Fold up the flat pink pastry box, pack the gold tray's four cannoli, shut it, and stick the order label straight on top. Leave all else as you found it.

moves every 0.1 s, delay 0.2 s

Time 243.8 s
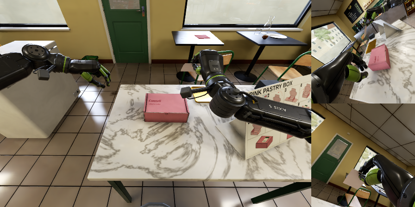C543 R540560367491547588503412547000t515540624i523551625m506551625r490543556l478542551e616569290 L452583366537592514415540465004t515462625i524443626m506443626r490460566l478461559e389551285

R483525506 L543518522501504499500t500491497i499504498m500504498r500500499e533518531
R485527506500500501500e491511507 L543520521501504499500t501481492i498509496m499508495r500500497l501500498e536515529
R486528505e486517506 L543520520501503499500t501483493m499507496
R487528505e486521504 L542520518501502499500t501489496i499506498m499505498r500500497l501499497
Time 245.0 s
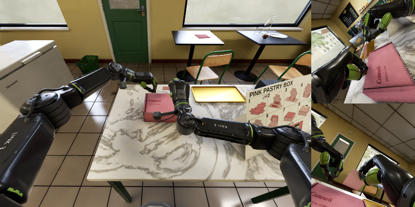C543 R523591374489546588505412547000t515540624i523551625m506551625r490543556l478542551e600586296 L498608387540591512413542474000t515457624i524448626m506448625r490459560l478460555e427568310

hold
L499499499
L498499499
hold
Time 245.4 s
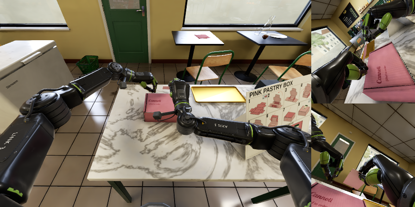C543 R523591374489546588505412547000t515540624i523551625m506551625r490543556l478542551e600586296 L498607388540591512413542474000t515456624i524448626m506448625r490459561l479460555e427568310

hold
L500498498
hold
R500503497500499500500 L503498498
R498510494500498500500 L510499498
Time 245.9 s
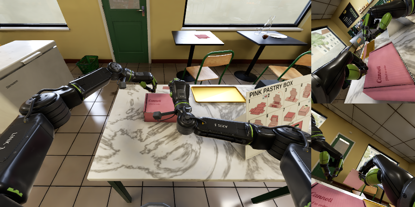C543 R523591374489546588505412547000t515540624i523551625m506551625r490543556l478542551e600586296 L498607387540591512413542474000t515456624i524448626m506448625r490459561l479460555e427568310

R498516493500497501500 L515499498
R499517495 L516499497500499500500
R500516494 L516498497
R499516491e499506497 L516498497
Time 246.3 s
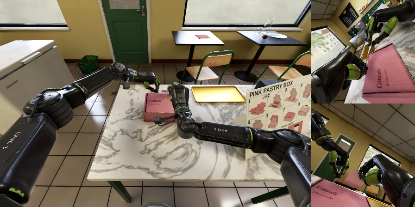C543 R522596372486546588504412547000t515540624i523551625m506551625r490543556l478542551e601588294 L502607387540591512413542474000t515456624i524448626m506448625r490459561l479460555e429568311

R500515489e500505497 L515499497
R500516489 L515500497
R500516489 L515501497
R500515491 L516501497
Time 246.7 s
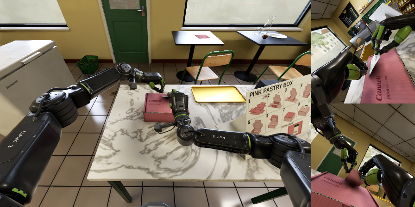C543 R522605368485546588504412547000t515540624i523551625m506551625r490543556l478542551e601593292 L510607387540591513413542473000t515456624i524448626m506448625r490459561l479460555e433568312

R500515492 L515501497
R499515493 L515501497
R499511495 L511500497
L505499497
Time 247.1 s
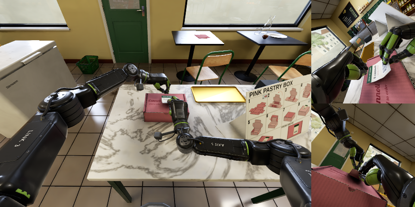C543 R522612365485546588504412547000t515540624i523551625m506551625r490543556l478542551e601597289 L517609386540591513413542473000t515456624i524448626m506448625r490459561l479460555e438569313

hold
L499499499
hold
hold
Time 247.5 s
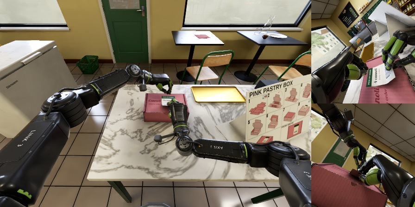C543 R522613365485546588504412547000t515540624i523551625m506551625r490543556l478542551e600597289 L518609386540591513413542473000t515456624i524448626m506448625r490459561l479460555e438569313

hold
hold
R500499500 L499498498
hold
hold
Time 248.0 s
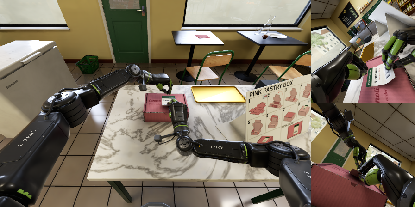C543 R522613365485546587504412547000t515540624i523551625m506551625r490543556l478542551e600597289 L518609386540591512413542473000t515456624i524448626m506448625r490459561l479460555e438569313

hold
L502506499e505501500
L503514499
L503516499
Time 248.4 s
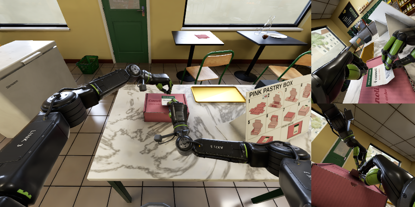C543 R522613365485546587504412547000t515540624i523551625m506551625r490543556l478542551e600597289 L519610386540591512413542473000t515456624i524448626m506448625r490459561l479460555e439569313

L502514498
L501511498
L499509499
L499507499t500492497i499505498m500504498
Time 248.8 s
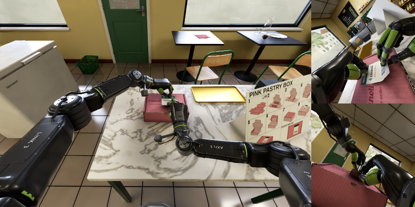C543 R522613365485546587504412547000t515540624i524551625m506551625r490543556l478542551e600597289 L520616386540591513413542473000t515456624i524448626m506448625r490459561l479460555e441573312

Lt502482492i497510495m499510495
Lt503474486i496515493m498514492r500499498l500499498
hold
R500498500t500507498i499497499m500496498 Lt503477487i495513494m498512493r500499497l500499498
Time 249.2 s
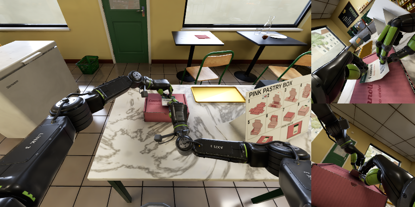C543 R523613365486546588504412547000t515540624i523551625m506551625r490543556l478542551e601597290 L520617386541591513414543473000t516453623i524448625m506449625r490459560l479460555e442573313

R500497500t500502499i500499499m500499499 Lr500499497l500499498
R500496501t500499500i500501500m500501500
R501496502t500497500i500503500m500503500 Li495513494r500499498l500500498
R501496502t500495500i500505500m500505500 L499503499t503477488i495514494m499512494
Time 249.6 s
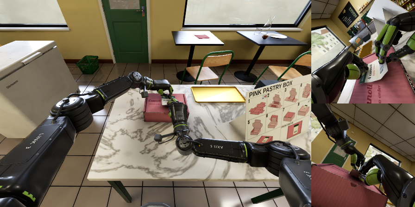C543 R522612366485546587504412547000t515539624i524552625m506552625r490543556l478542551e600597290 L520617386541591513414542473000t516451622i524448625m506450624r490458557l478458552e442574313

R501496501t499481500i500515500m500518500r500498503l500498503e500495503
R501496501t500468500i501525501m500523501r500497504l500499503 Lm500512494
R501496501t499462498i500521500m500525500r500498506l501498506 Li499516493
R500496501t499468497i500518500m500516500l501499503 Li500517493
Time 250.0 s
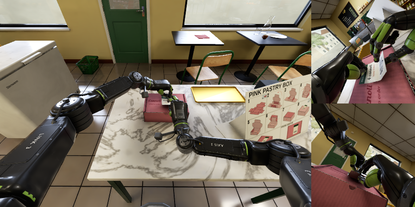C543 R523611366485546588504412547029t516523624i524567626m506568625r490541559l478541553e601596291 L520618386541590513414543473000t513450622i520447626m502451623r490457556l478458551e442574313

R500498501t501477496 Lt505478488
R500501500t498482496r500500502l500500502 Li495514493
R500501499r500500502 Lt502486492i495507496
R500501499t499486497r500500502 Lt502493497i497505498m501505498r500499498l500499499
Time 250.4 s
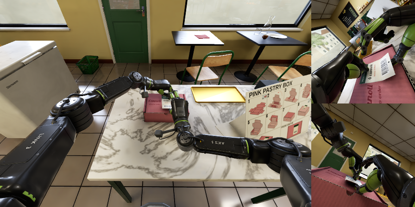C543 R523609368486545588505412546066t517503623i524584626m506584625r490540563l479540556e601595291 L520618386541590513414543473000t515442619i524454623m504454622r490457556l478458551e442574312

R500500499r500500502l500500502 Lt501502501i501502499m501500501l500499498
R500500499t499490498r500500502 Lt499510504i501498500m501496503
R500500499t501494499 Lt498511504i501498501r500500501l501500501
R500499500t501496499l501499501 Lt497511504i501498502m500496504r500501504l501501503
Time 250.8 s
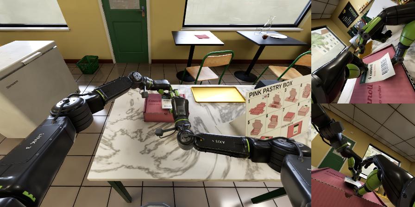C543 R524608368486546588505412547070t517499622i524584626m506584625r490540565l478540559e601594291 L520618386541590513414543473000t516442619i524452624m505455621r490456554l477457549e442574312

R500498500t499497499 Li501498502r500502505l501502504
R500497500t497498499 Lt496510503i501499501l501502504
R500496501t496499499 Lt496510502i501500500r500501503
R501495501 Lt496511503i501499500m500494504r500501503l501501502
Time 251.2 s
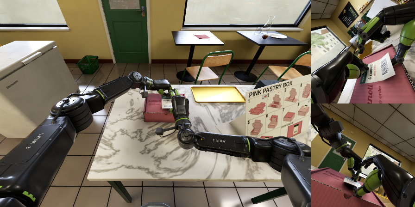C543 R524607369485546588504412547072t518497622i524584626m506584625r490540566l479539560e601594291 L520617386540590513414543473000t516444619i526449626m505455622r490458558l478459552e442574312

R502495501t495498500 Lt495510502i501499500r500501503l500500502
R501496500t498509503 Lt495509502m499495503r500500501
R499497496t500511503 Li501498500m499495504
R499498492t501512503 Lt495508503i502498501
